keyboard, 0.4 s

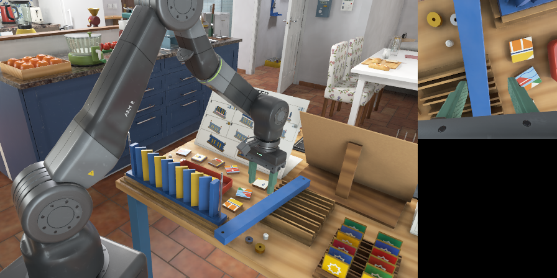R 164 512 734, -1 100 -1, -67 0 74, 58. Base. Camera 1429, 1 45 89, 100 -3 0

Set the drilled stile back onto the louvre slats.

> d23 f33 s5
